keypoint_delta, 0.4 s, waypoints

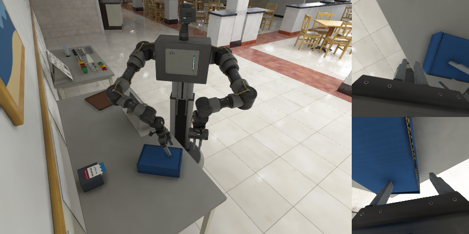R -14 899 819, 40 90 -19, 12 15 98, 96. L 145 820 761, -2 98 -17, -99 0 12, 20. Base. Camera 1764, 2 62 79, 100 -3 0

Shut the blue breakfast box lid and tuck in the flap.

R499470499502502506502498498 L498510510492494483476498485 B500500500
